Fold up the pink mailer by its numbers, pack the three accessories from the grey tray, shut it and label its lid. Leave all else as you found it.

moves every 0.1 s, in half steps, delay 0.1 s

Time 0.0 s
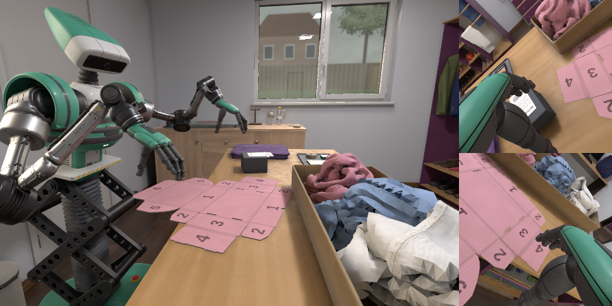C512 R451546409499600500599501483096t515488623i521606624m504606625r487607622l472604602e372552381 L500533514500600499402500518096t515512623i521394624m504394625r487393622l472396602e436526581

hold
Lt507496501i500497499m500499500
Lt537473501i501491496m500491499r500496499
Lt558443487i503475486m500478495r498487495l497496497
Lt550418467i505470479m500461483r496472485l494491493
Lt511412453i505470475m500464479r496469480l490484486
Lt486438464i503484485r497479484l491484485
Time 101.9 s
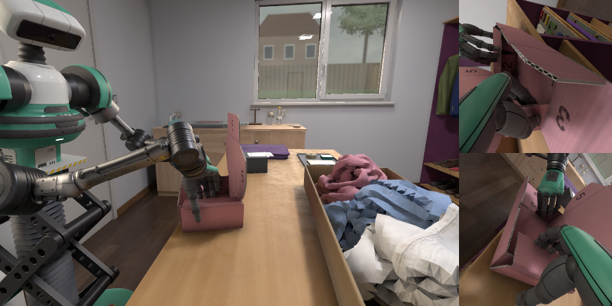C512 R479563396512598515503485599086t515497625i521597625m504600625r487596622l472597606e398539360 L484577456563577493511501599000t510459622i516447625m504448624r487450621l473450609e395546534

R504506505502500501500t500511499i500486500m500489500r500489500l500491503
R504506506502498501500t500510499i500486500m500488500r500489500l500489502
R504508506502498501500t500509500i500494500m500488500r500496500l500495501
R505508507502500501500i500493500m500495500r500496500l500498499
R505508507502500501500m500495500l500499500
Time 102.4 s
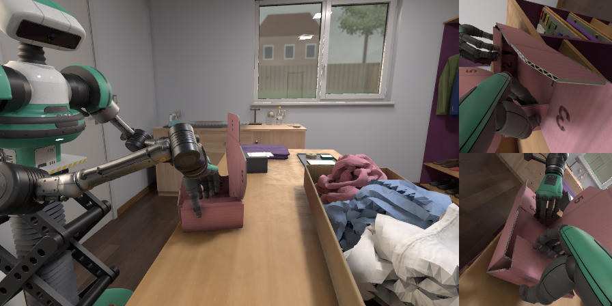C512 R479562398512598518501482598062t515510624i521586625m504587625r487586622l473586609e398539361 L484577456563577493511501599000t510460622i516447625m504448624r487450621l473450609e395546534

R505508507502498501500t500499500i500499500m500500501
R504508509502498501500t500504499i500497500m500499500r500496500l500497500
R503508511503500499500t501507500i500496501l500497500
R505506512503500499500
R504506513t501509500i500497500m500498500r500498500l500499500
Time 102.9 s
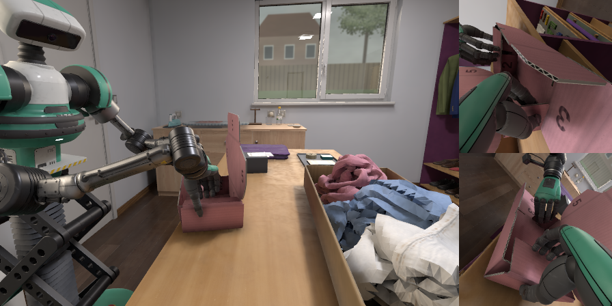C512 R479562399513597522500478598059t515509624i521582625m504584625r487580622l473582609e398540362 L484577456563578493511500599000t510460622i516447625m504448624r487450621l473450609e395546534

R503506515l500499500
R503506517m500499500 L501532503
R502506519
R503506517
hold
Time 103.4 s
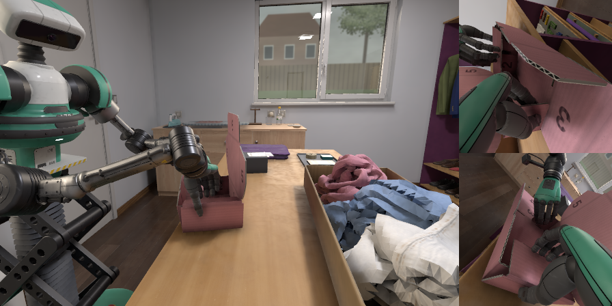C512 R479562401513597522500478598061t515505624i521580625m504583625r487579622l473581609e398540363 L484577455563578493511500599000t510460622i516447625m504448624r487450621l473450609e395546534

hold
hold
L501524503
R505502503500500500500 L504504502500500500500
hold
R503502504
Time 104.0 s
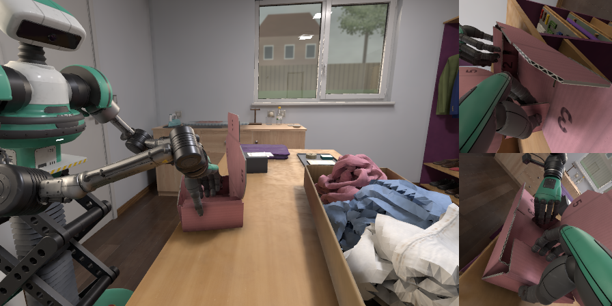C512 R479562401513597521500479598059t515508624i521580625m504583625r487579622l473581609e398540363 L485576456563577493511500599000t511460622i516447625m504448624r487450621l473450609e395546534

hold
hold
Rt500507499 L499510497
R500502504t500506500i500499500 L498516495501502503500
Rt500505500m500501500 L499520493
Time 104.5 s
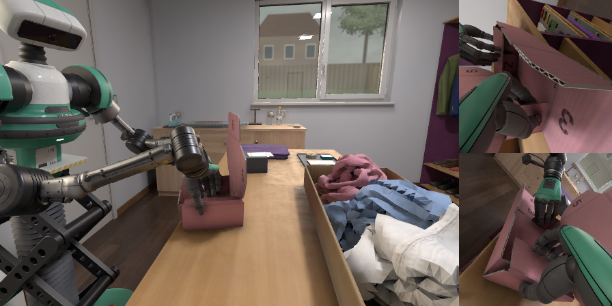C512 R480562401513597522500478598056t516511624i521581625m504583625r487579622l473581609e398540363 L485577456563577493511501599000t511459622i516446625m504448624r487451620l473450609e395546534

Rt500504500i500500501 Lt506474488r501501500
Rt500504500i500501500 L496518498
Rt500505500 L496516498
Rt500506500i500499500
Rt500508499
Ri500498500m500499500
hold
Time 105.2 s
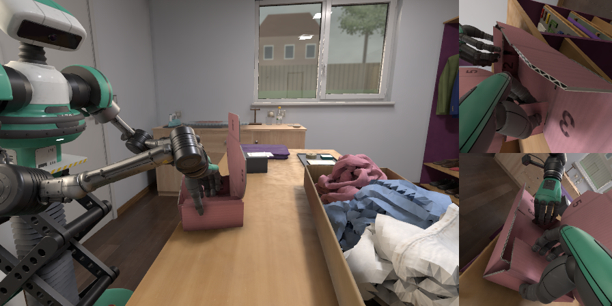C512 R479563401513597522500478598057t515511625i521581626m504584625r487579622l473581609e398540363 L485577455564577493511501599000t511459622i516446625m504448624r488451621l473450609e395546533

Rt500507500
R502502505t500505500i500499500m500501500
R500504509504500502500t500504500i499500500
R500504513505500503500t500503500i500501500
R499506515505502503500t500506500i500501500
R499506515506502501500t500510500i500499500m500499500
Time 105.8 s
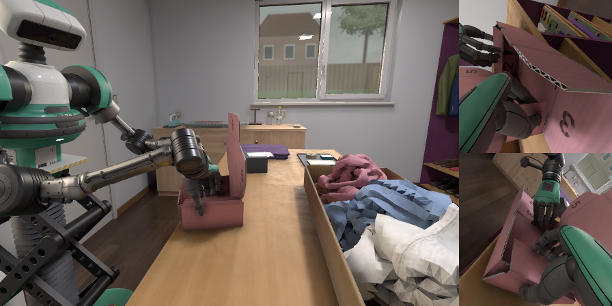C512 R479563402513596524500475597061t515507624i521581625m504584625r487579622l473581609e398541363 L485577455564577493511501599000t511459622i516446625m504448624r488451621l473450609e395546533

R501508516508500502500t501513500i500498500
R501508516
hold
R501504512502500501500
R502500501500500500500
hold
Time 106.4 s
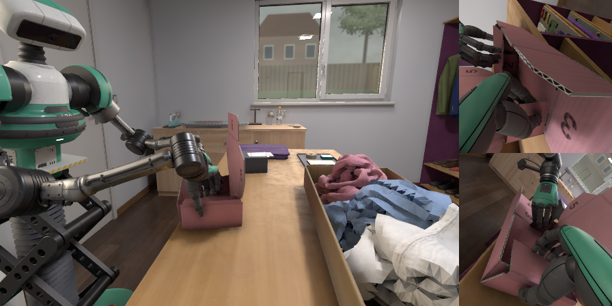C512 R479563403512595528501472596062t514505624i521580625m504583625r487579622l473581609e397542364 L485577455564577493511501599000t511459622i516445625m504448624r488451620l473450609e395546533

Lt505475489i503519492r500501499
hold
L496516498502502505500
hold
R501502512
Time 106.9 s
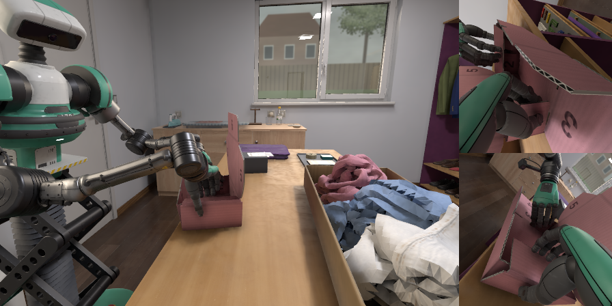C512 R479563403512595528500472596059t515507624i521580625m504583625r487579622l473581609e397541364 L486576455564577493510501599000t513461623i524446626m504450624r488452620l473450609e395546534

R501504516502500501500 L496518495t503473487m500504498
R502504519504500500500
L496516495
hold
R501506512 Li495519490r500499500
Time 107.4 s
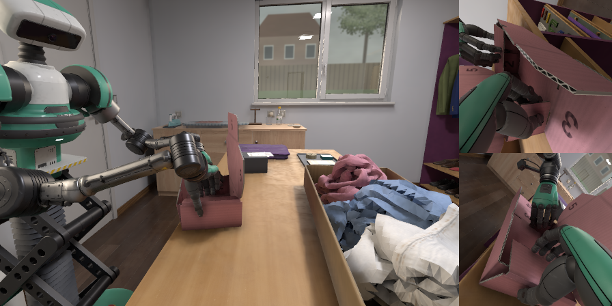C512 R479563404513595529501471596063t515504624i521580625m504583625r487579622l473581609e397542364 L486576455563577493510500599000t513461623i525446626m504450624r488452620l473450609e395546533

hold
hold
Li500519491
R502500501500500500500
hold
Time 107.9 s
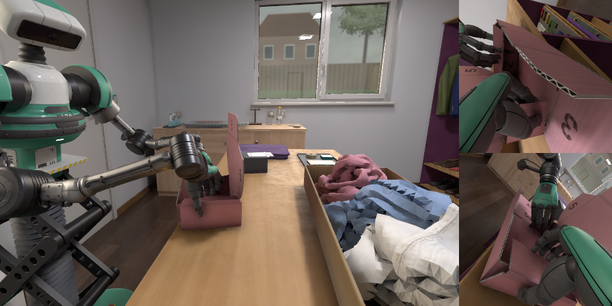C512 R479563404513595529501471596062t515504624i521580625m504583625r487579622l473581609e397542364 L485577455563577493511500599000t511460622i519445625m504449624r488451620l473450609e395546533

hold
hold
hold
R501502512 L496514498
R501504516
hold
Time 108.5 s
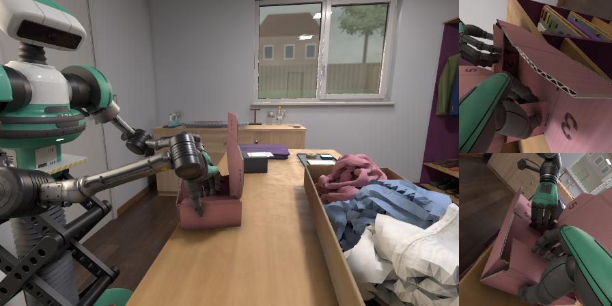C512 R479563404513595529501471596061t516506624i521580625m504583625r487579622l473581609e397542364 L485577455563577493511500599000t511460622i520445626m504449624r488451620l473450609e395546533

R501502512
R501502512502498501500
hold
L497516496
R502502510499500502500t500513500
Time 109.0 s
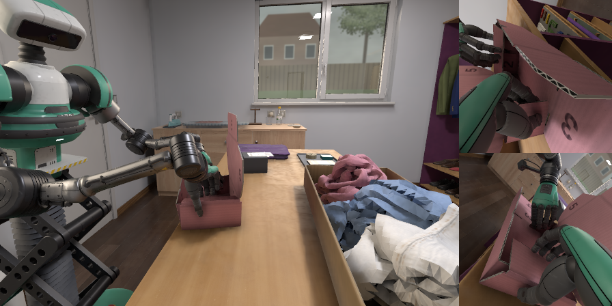C512 R479563404513595529500471596062t516505624i521580625m504583625r487579622l473581609e397542364 L485577455563577493511500599000t511460622i520445626m504449624r488451620l473450609e395546533

R504500506495500502500t500514500
R504496502488500501500 L496516498
R504492500487502500500
R506490496485502499500
R505492494485502499500
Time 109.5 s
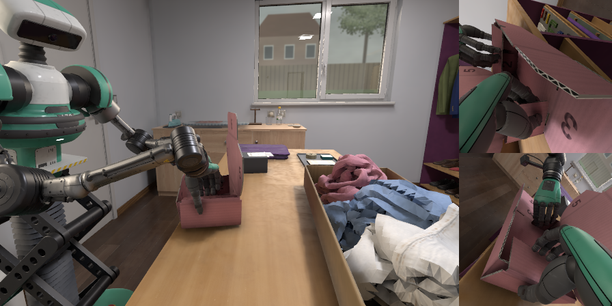C512 R479563404512597522501478597060t516508625i521582625m504583625r487579622l473581609e398541364 L485576455563577493511501599000t511460622i520445626m504449624r488451620l473450609e395546533

R505492491484502501500i500496500
R504492493484502501500t500509499m500499500r500499500l500499500
R504492493485502499500t500508499i500496500m500498500r500498500l500498500
R502494496491502500500t500508499i500497500m500497500r500497500l500497500
R503498499i500497500m500497500r500497500l500497500 Li500521491
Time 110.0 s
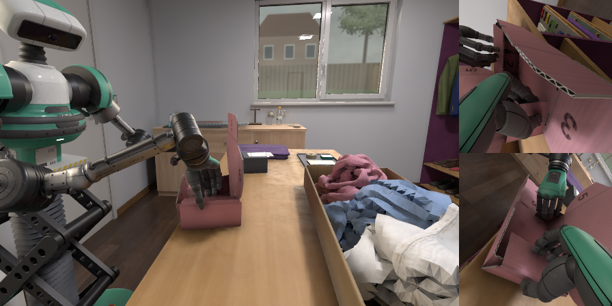C512 R480560401513599507503492600048t516517624i521578625m504582625r487578622l472580609e399538362 L485577455563577493511501599000t511460622i520445626m504449624r488451620l473450609e395546533

Rt500506500i500497500m500497500r500497500l500497500
R502500501t500506500i500497500m500497500r500497500l500497500
Rt500507500m500497500r500497500l500497500
Rt500507499i500497500m500497500r500497500l500497500
R503500499t500506499
